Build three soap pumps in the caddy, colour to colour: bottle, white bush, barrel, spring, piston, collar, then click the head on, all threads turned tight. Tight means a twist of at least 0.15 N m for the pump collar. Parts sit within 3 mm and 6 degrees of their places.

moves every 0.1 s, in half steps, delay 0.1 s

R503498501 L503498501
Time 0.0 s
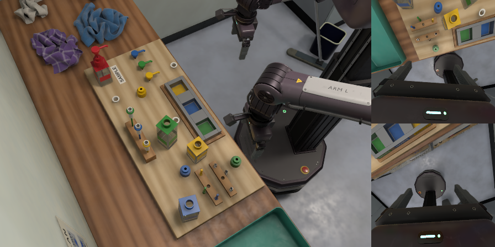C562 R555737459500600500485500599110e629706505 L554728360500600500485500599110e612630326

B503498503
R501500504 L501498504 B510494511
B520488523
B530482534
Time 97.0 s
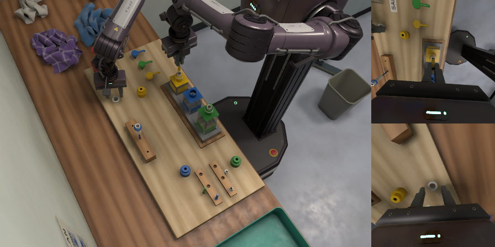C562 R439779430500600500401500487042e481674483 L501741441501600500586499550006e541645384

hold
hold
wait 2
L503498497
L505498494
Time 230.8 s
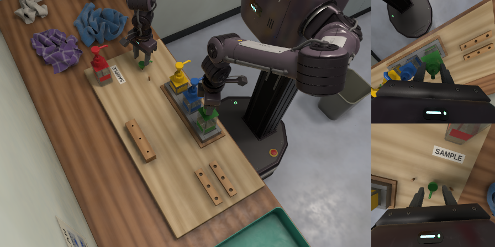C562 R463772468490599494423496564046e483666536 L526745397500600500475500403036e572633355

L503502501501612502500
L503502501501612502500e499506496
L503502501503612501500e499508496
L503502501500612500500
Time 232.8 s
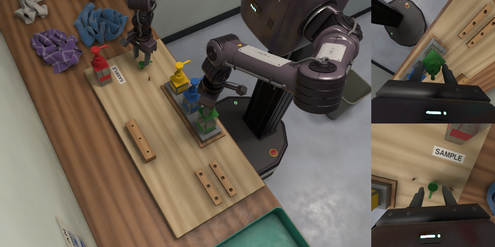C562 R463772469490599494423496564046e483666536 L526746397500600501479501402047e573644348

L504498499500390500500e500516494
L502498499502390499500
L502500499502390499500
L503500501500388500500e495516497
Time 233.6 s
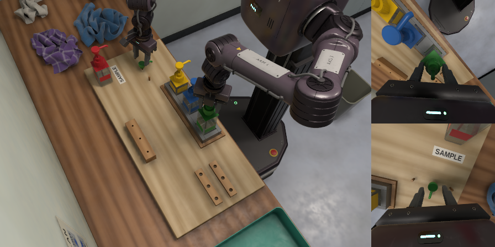C562 R463772468490599494423496564046e483666536 L526745397499600501598501479047e573650346

L504500499502390499500e499508498
L504500501502390499500e499492503
L503500501500390500500e494492506
L502498499499390498500
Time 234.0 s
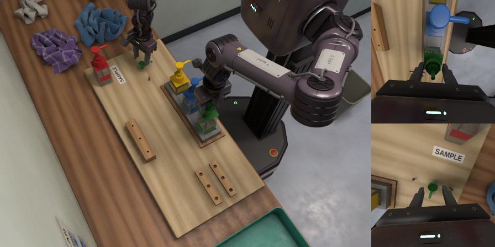C562 R463772468490599494423496564046e483666536 L526745397499600501581500559047e573649346

L502498499502396499500
L504500499502436499500e501508497
L504500501500478500500
hold
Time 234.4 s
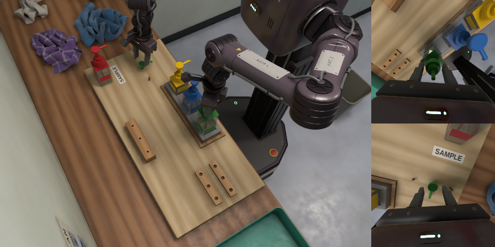C562 R463772468490599494423496564046e483666536 L526746397500600501524499597047e573650345

hold
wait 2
L502500499500500500483
hold
hold
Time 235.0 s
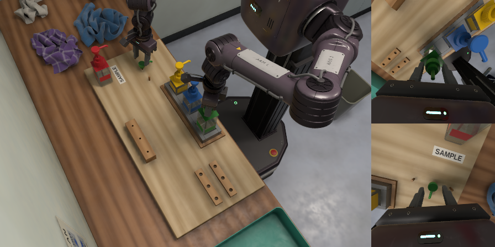C562 R463772468490599494423496564046e483666536 L526746397500600500524500597047e573650346

hold
hold
hold
hold
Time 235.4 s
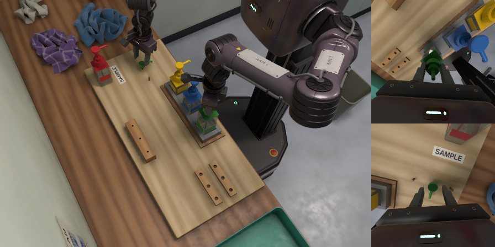C562 R463772468490599494423496564046e483666536 L526746397500600500524500597036e573650346

hold
L504498499500526500500
L502498499500570500500
L502498499501600502500
L503498501501608502500e498482507
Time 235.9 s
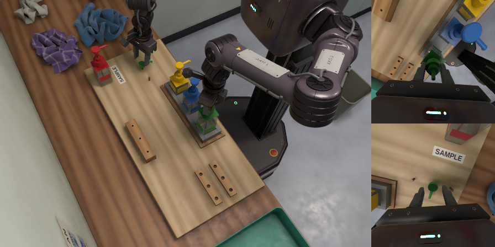C562 R463772468490599494423496564046e483666536 L526746397500600501555499583036e573650346

L503498501499610503500
L502498499499610503500
L502500499499610503500e499482509
L502498499501610502500
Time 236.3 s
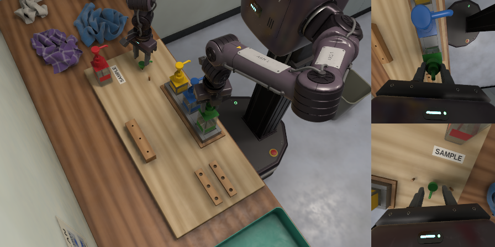C562 R463772468490599494423496564046e483666536 L527746397500600501600500505036e573645348

L502498499501610502500
L502500499499612503500e495480512
L503500501499612503500
L503498501501610502500
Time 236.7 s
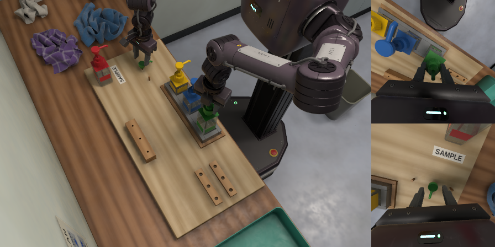C562 R463772468490599494423496564046e483666536 L526746397500600500577500437036e572642349

L503498501501610502500e498480513
L502500499501610502500
L503498501501610502500
L503498501500610500500e496480514
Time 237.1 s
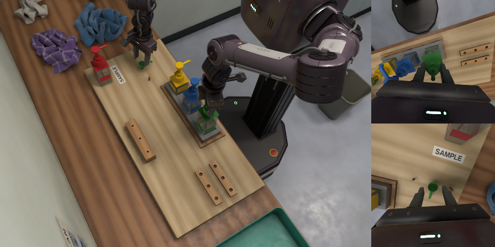C562 R463772468490599494423496564046e483666536 L526746397500600500495500400036e572637352

L502498499500612500500
L503500501500612500500e498500501
L503500501501610502500
L502498499501610502500e500500500
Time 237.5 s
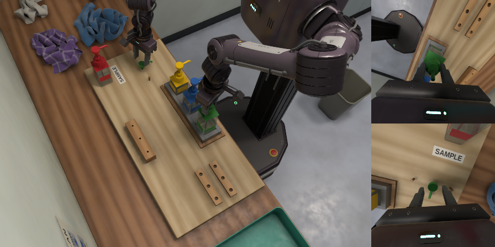C562 R463772469490599494423496564046e483666536 L526746397500600500422500437036e572634354

L504498499500610500500e499504498
L502498499500610500500
L502500499500586500511
L502498499500542500500
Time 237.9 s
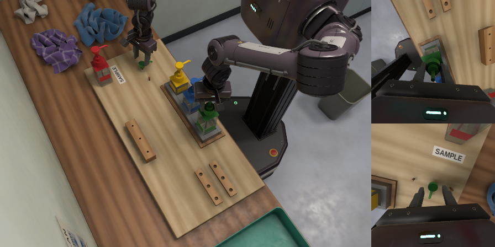C562 R463772468490599494423496564046e483666536 L526746397500600501400500503036e572634354

hold
hold
hold
hold
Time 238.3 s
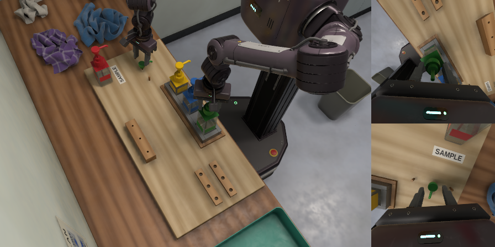C562 R463772468490599494423496564046e483666536 L526746397500600501401500513047e572633355

L504500501501474502500
L504500501500430500500
L504500499500400500500
L502500499500392500500e499518490
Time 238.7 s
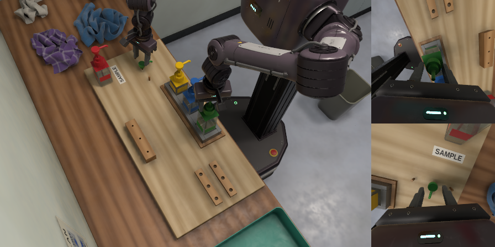C562 R463772469490599494423496564046e483666536 L526746397500600501402500479047e572635353

L502500499500390500500
L502498499500390500500
L503498501500390500500
L504498499500390500500e498518492
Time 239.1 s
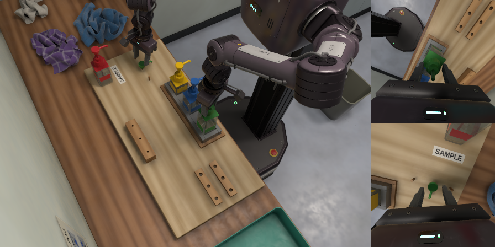C562 R463772469490599494423496564046e483666536 L526746397500600500450500414047e572640350

L504500499502388499500
L503500501502390499500
L502500499499390498500e494518495
L502498499500390500500
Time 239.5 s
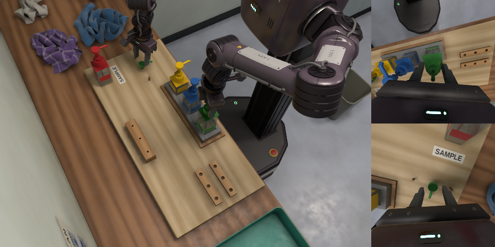C562 R463772468490599494423496564046e483666536 L526746397500600501531501405047e573644348

L503498501500390500500
L504500501500390500500e498518494
L502500499500390500500
L502498499502390499500
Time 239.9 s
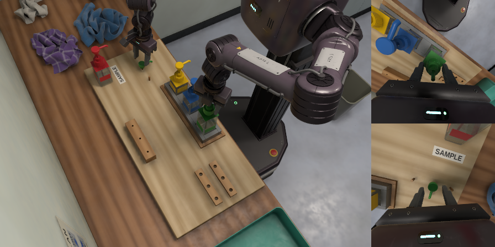C562 R463772468490599494423496564046e483666536 L526746397499600500591501459047e573648346

L502498499502388499500e501512496
L504500499499390498500e495490506
L503500501499390498500
L503498501500390500500e497508499
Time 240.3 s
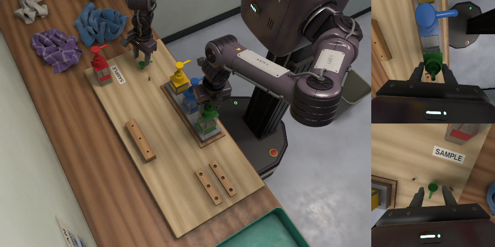C562 R463772468490599494423496564046e483666536 L526746397500600500592500540047e573649346

L502498499500390500500e498498501
L504500499502390499500e501492502
L504500501502414499500
L503498501500458500500
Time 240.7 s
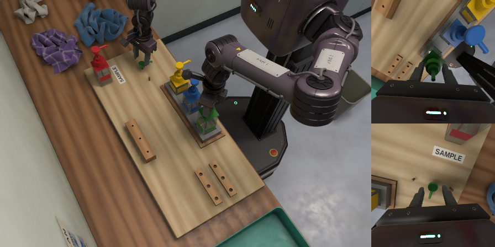C562 R463772468490599494423496564046e483666536 L526746397500600501534499594047e573649346

hold
hold
L504500499
L504500499500500500483
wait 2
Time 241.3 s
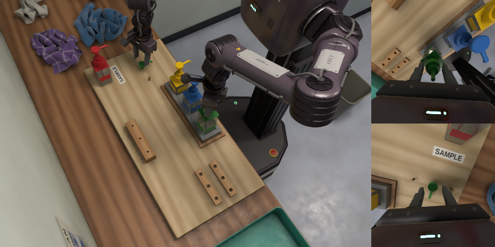C562 R463772468490599494423496564046e483666536 L526746397500600501523500597047e573650346

hold
hold
hold
L503498501500526500500
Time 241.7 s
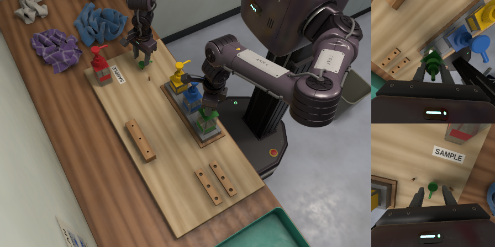C562 R463772468490599494423496564046e483666536 L526746397500600501523500597036e573650346

L503498501500570500500e497486505
L503500501501600502500
L503500501501610502500e498482507
L502500499500610500500
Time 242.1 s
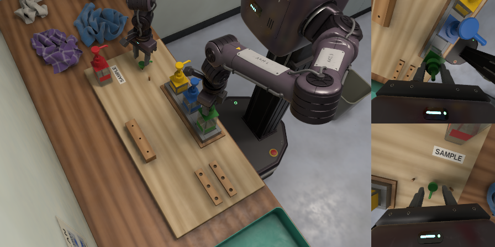C562 R463772468490599494423496564046e483666536 L526746397500600501563500577036e573648347

L502500499499610503500
L503500501499610503500e499480509
L502500499499610503500
L502500499501612502500
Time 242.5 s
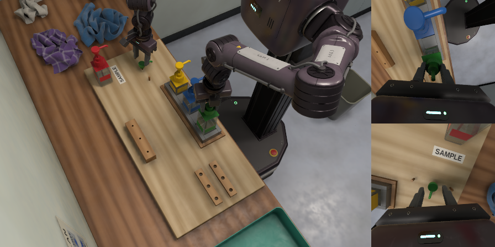C562 R463772468490599494423496564046e483666536 L527746397500600501600500505036e572644348

L502500499501612502500e497480511
L502500499501610502500
L503500501501610502500
L501500502501610502500e498480513
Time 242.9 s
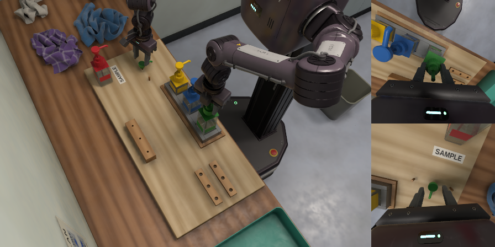C562 R463772468490599494423496564046e483666536 L527746397501600500570500429036e572639351

L501500502501610502500
L503498501501610502500
L503498501503610501500e501500497
L502500499503610501500
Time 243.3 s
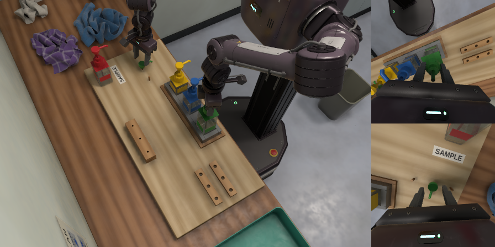C562 R463772468490599494423496564046e483666536 L526746397500600500495500400036e571635354

L502500499501612502500e500500500
L504500499501612502500e499506498
L502500499501610502500
L503498501500610500500e497504499
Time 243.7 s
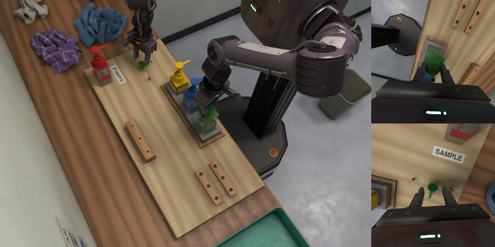C562 R463772469490599494423496564046e483666536 L526747397500600500422500438036e572635354

L503498501500610500500
L502500499500586500511
L502498499501542502500
hold
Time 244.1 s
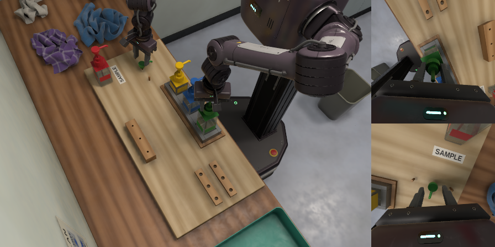C562 R463772468490599494423496564046e483666536 L526747397500600500400500509036e571634354

L504500499500500500500
L504500499500474500500
L504500501500430500500
L503500501500400500500
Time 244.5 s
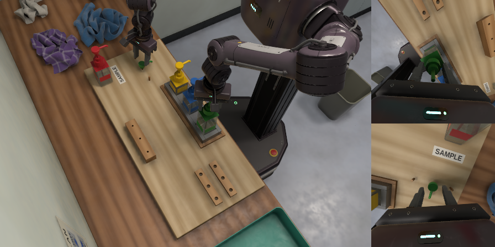C562 R463772469490599494423496564046e483666536 L526746397499600501400499498047e572636353

L502500499502392499500
L502498499502390499500
L504498499500388500500e501518489
L504500499500390500500
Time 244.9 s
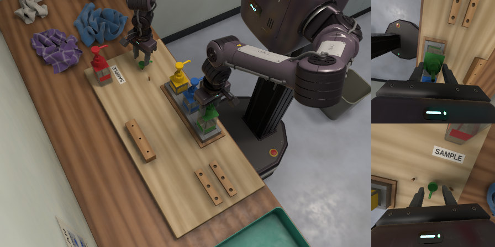C562 R463772468490599494423496564046e483666536 L526747397500600501425501433047e572640350

L503500501500390500500
L502498499499390498500
L502498499499390498500e496516495
L502500499500390500500
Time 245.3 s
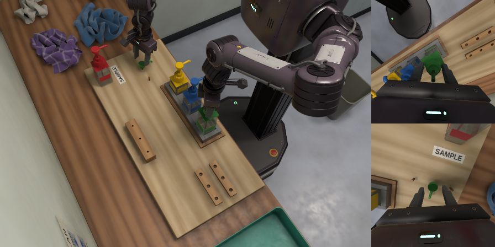C562 R463772468490599494423496564046e483666536 L526746397500600500500500400047e572644348

L502500499500388500500
L504498501502390499500e502516493
L504498501500390500500
L503500501500390500500
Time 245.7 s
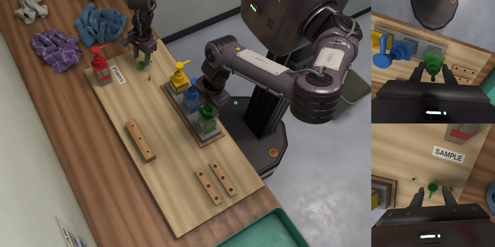C562 R463772468490599494423496564046e483666536 L526746397500600501581501441047e573649346

L502500499500390500500e497518497
L502500499500390500500e497496503
L502498499500390500500e497490505
L504498501502390499500
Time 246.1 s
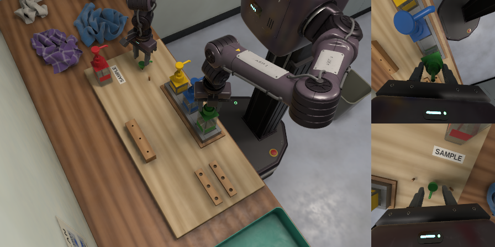C562 R463772468490599494423496564046e483666536 L526747397499600500598501520047e573650346

L504498501502390499500e501512496
L504500499499388498500e495494504
L502500499500388500500e497494503
L503500501500414500500
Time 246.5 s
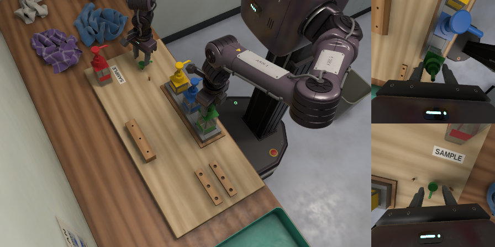C562 R463772468490599494423496564046e483666536 L526747397500600500550500587047e573650346

L503498501502460499500
L502498499
L502498499500500500500
hold
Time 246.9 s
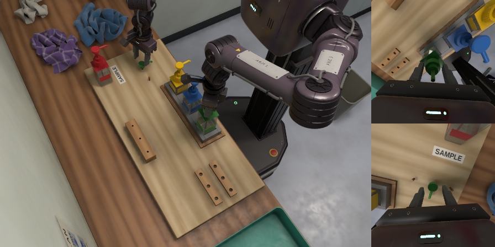C562 R463772468490599494423496564046e483666536 L526746397500600501524499597047e573651345

hold
hold
L504500499500500500485
hold
hold
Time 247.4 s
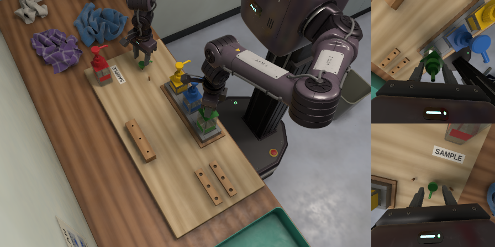C562 R463772468490599494423496564046e483666536 L526747397500600501524499597047e573651346

hold
hold
hold
L503498501500506500500
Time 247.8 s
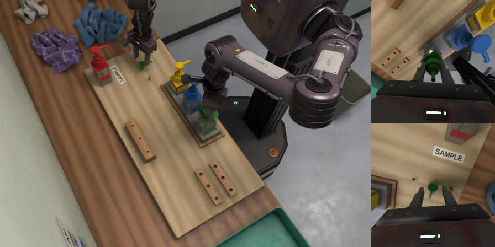C562 R463772468490599494423496564046e483666536 L526747397500600501524499597037e573651345

L503498501501542502500
L503498501501582502500e498484507
L502500499501600502500
L503500501500602500500
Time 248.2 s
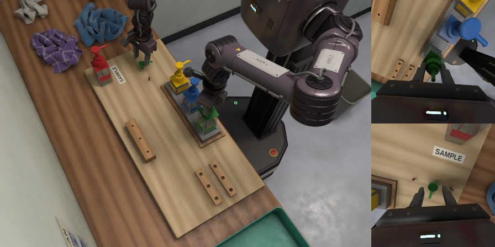C562 R463772468490599494423496564046e483666536 L526747397500600501561499579037e573649346

L503498501498602501500e494484508
L503500501499602503500
L502500499501602502500e499482509
L502500499501602502500
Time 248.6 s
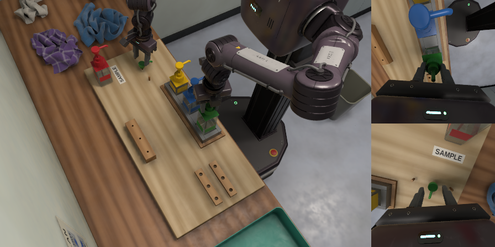C562 R463772468490599494423496564046e483666536 L527747397500600500599500514037e572646348

L502500499501602502500
L500500500499602503500e497482509
L500500500499602503500
L503498501501602502500
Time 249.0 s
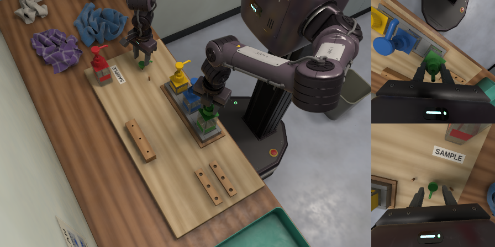C562 R463772468490599494423496564046e483666536 L526747397500600500575500433037e571641350

L503498501501602502500e499482511
L503500501501604502500
L503498501501604502500
L503498501501602502500e498480513
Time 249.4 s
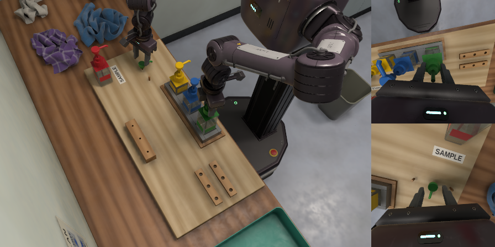C562 R463772468490599494423496564046e483666536 L526747397500600500516500401037e571638352

R503504501 L502500499501602502500e498490507
R503512501 L502500499500602500500e499504496
R503518501 L503498501500602500500
R502520499e496518493 L502500499500602500500e497506499
